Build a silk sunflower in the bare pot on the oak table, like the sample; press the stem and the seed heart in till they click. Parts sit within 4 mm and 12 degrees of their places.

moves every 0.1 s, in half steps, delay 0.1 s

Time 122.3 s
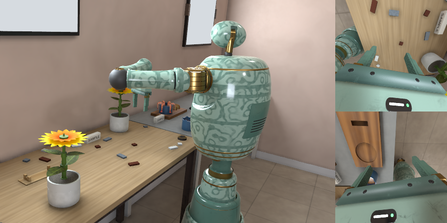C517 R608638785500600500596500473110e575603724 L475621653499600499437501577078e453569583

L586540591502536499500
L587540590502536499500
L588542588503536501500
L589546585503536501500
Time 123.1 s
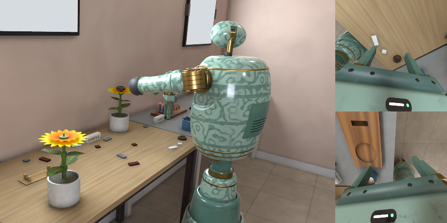C517 R608638785500600500596500473110e575603724 L513641691499600499486501599078e470585631

L588566571502530499500
L585574566502524499500
L573578557503518501500
L554580541503510501500
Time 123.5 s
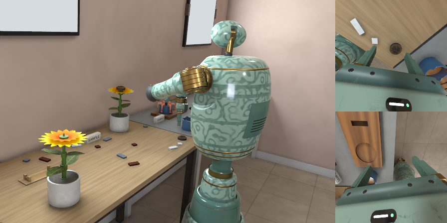C517 R608638785500600500596500473110e575603724 L532656706500600498507502600078e491596645

L536572526503506501500
L516546512
L503520505
L498508501
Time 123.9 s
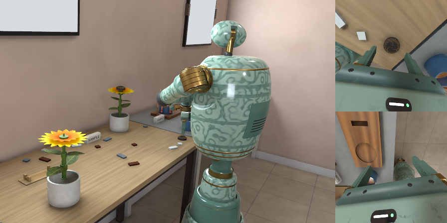C517 R608638785500600500596500473110e575603724 L538668711500600499511501599078e504602649

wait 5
L499498498
hold
hold
L501520497
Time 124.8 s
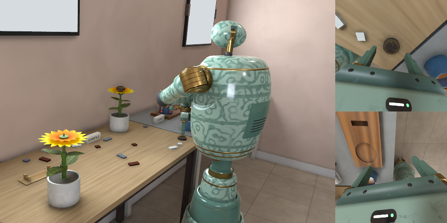C517 R608638785500600500596500473110e575603724 L538669711499600500511501599078e504603649

L501542497
L502548499
L503540501
L502526499
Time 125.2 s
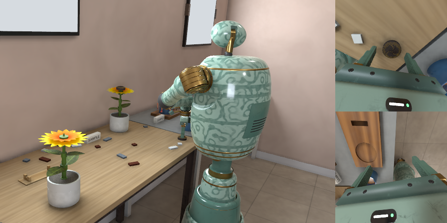C517 R608638785500600500596500473110e575603724 L538676711499600499511501599078e507606648

L499514498
hold
hold
L500498500500500500460
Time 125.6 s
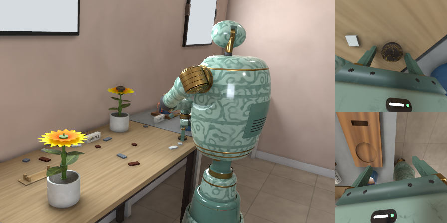C517 R608638785500600500596500473110e575603724 L538680711500600499510501599078e509607648

L500498500500500500460
L500498500500500500460
L500500500500500500460
L500500500500500500490
L502500499500500500490
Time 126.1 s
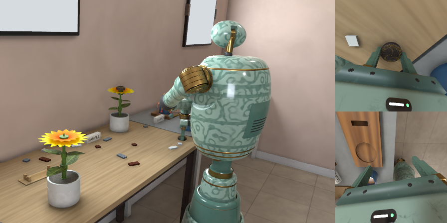C517 R608638785500600500596500473110e575603724 L538680711500600499510501599054e509607648

L502500499500500500490
hold
L499500498
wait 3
L499476498
L498448497
L489420493500496500500
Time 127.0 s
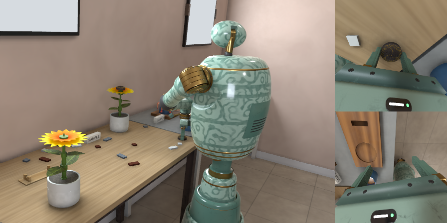C517 R608638785500600500596500473110e575603724 L538678711499600499511501599054e508607648

L477398484500494500500
L459394469498490501500
L443400457497484499500
L431410445497476499500
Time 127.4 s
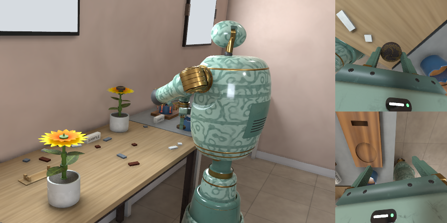C517 R608638785500600500596500473110e575603724 L533658708499600500506500600054e495599646

L425418439497472499500
L420426433497468499500
L417434428497466499500
L416442424497466499500
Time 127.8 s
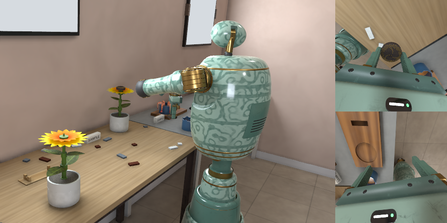C517 R608638785500600500596500473110e575603724 L517640695499600500486500599054e475588636

L415446422498466501500
L414450420498466501500
L415452418497464499500
L415454413499464498500
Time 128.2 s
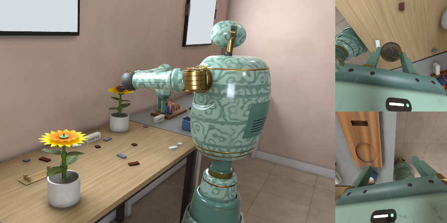C517 R608638785500600500596500473110e575603724 L498628678499600500461499592054e460577617

L417458414499466498500
L418462411498466501500
L418464407498464501500
L421466405497464499500
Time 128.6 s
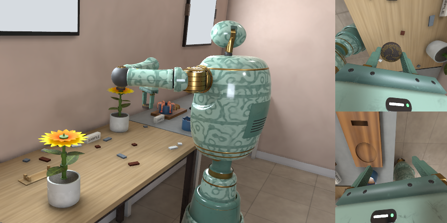C517 R608638785500600500596500473110e575603724 L480618659499600500438499579054e453568593

L423468404497466499500
L424470401498466501500
L426472400500464500500
L430472395500464500500
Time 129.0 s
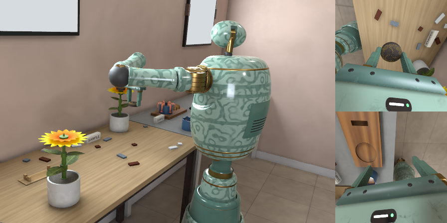C517 R608638785500600500596500473110e575603724 L463611638499600500420500560054e455563567

L432474391498466501500
L436476389498466501500
L437480388497464499500
L442482388499464498500
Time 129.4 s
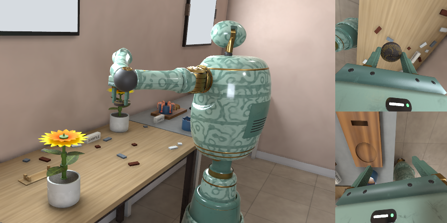C517 R608638785500600500596500473110e575603724 L449606615499600500407500537054e464563546

L443482385500466500500
L446484383498466501500
L449486381498464501500
L449488381498464501500
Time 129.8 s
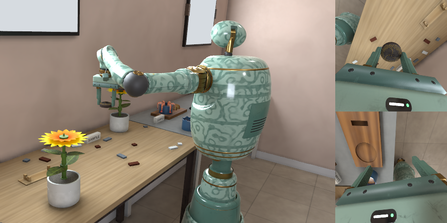C517 R608638785500600500596500473110e575603724 L437602591500600500401500512054e474563532

L451492380498466501500
L456494380498466501500e529510474
L456496377498466501500
L458500376500468500500
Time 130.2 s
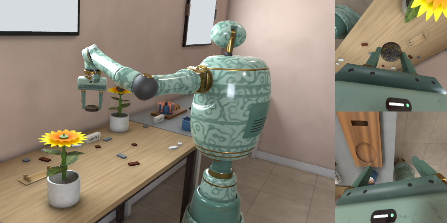C517 R608638785500600500596500473110e575603724 L426600565500600500401500486054e482564524

L461504377498470501500
L463512376498476501500
L463520380498482501500
L468530398498488501500e488512507
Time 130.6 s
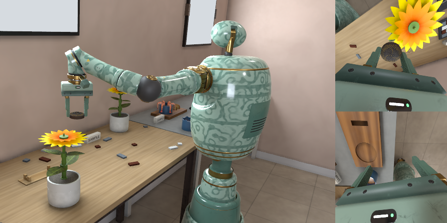C517 R608638785500600500596500473110e575603724 L418601538501600500406501465054e485564523

L474536420498494501500
L484526453
L493514481497498502500
hold
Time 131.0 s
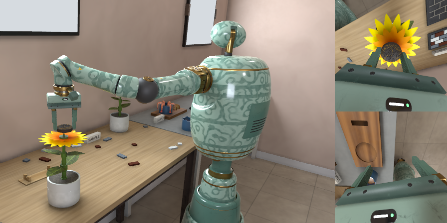C517 R608638785500600500596500473110e575603724 L412608521501600501408502460054e482566524

hold
L499500498
hold
hold
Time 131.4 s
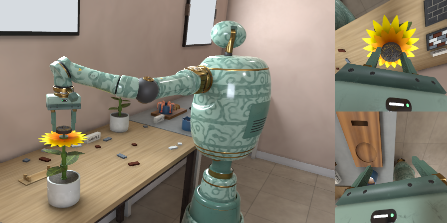C517 R608638785500600500596500473110e575603724 L412609521501600499409500459054e483566524

hold
L502502503502500499500
L502504503
L501506502
L503508501
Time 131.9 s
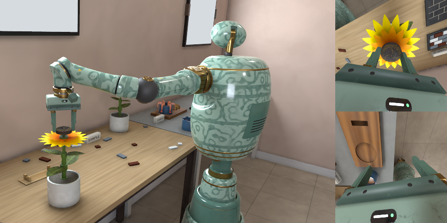C517 R608638785500600500596500473110e575603724 L412609521501600500409501459054e482566524

L502508499501500502500
L500508500
L500510500
L502510499
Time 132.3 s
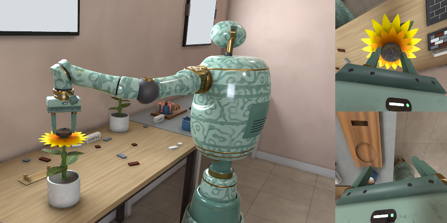C517 R608638785500600500596500473110e575603724 L412611521500600501409501459054e483566524

L502508499
L502508499
L500512500
L499516498
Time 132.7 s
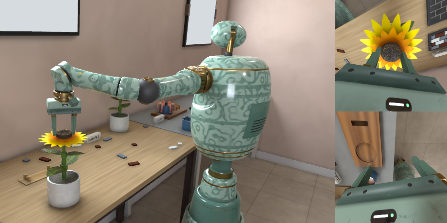C517 R608638785500600500596500473110e575603724 L412613521500600500409500459054e483567524

L499520498
L501524497
L499500498
L499500498
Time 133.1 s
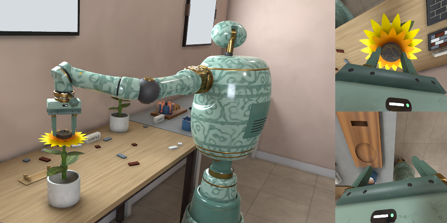C517 R609638785500600500596500473110e575603724 L412613521500600500409500459054e483567524

hold
hold
hold
hold
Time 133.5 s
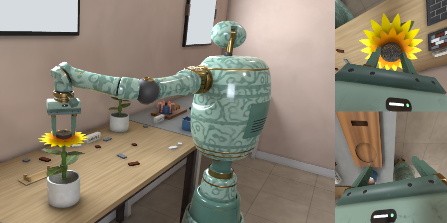C517 R608638785500600500596500473110e575603724 L412613521500600501409500459054e483566524

L503498501
L503496501
hold
hold
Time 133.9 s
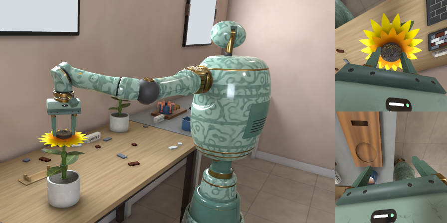C517 R608638785500600500596500473110e575603724 L412613521500600501409500459054e484566524

L500496500499500498518
hold
hold
hold
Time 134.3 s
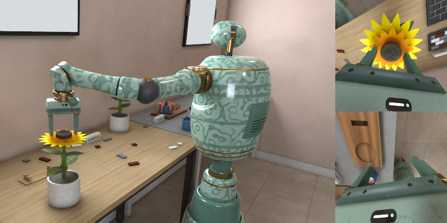C517 R608638785500600500596500473110e575603724 L412613521501600500409501459072e483566524

L502494499
L503472501
L506448503
L524430514
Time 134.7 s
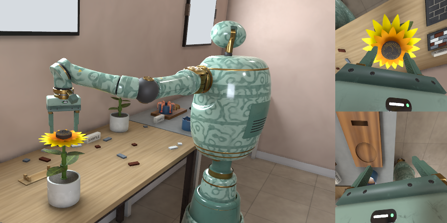C517 R608638785500600500596500473110e575603724 L412609521501600500409501459072e483566524

L545426525500500500500
L567438535
L577454541
L563472533e551470473
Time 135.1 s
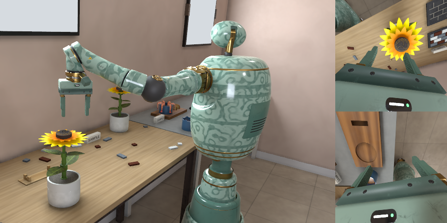C517 R608638785500600500596500473110e575603724 L423594527500600500409500459072e489563520

L541486522e537468483
L519496512
hold
hold
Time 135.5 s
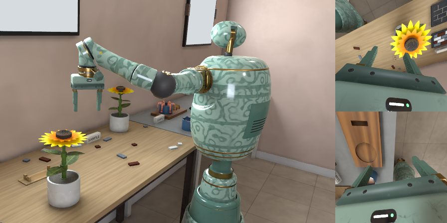C517 R608638785500600500596500473110e575603724 L430591532500600500409500459072e497558516

hold
hold
hold
hold
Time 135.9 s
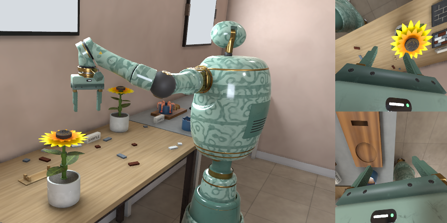C517 R608638785500600500596500473110e575603724 L430591532501600500409500459072e497558516

hold
L502498499
hold
hold
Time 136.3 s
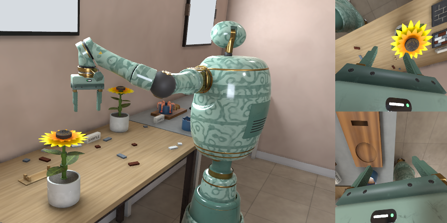C517 R608638785500600500596500473110e575603724 L430591532501600500409501459072e497558516

done
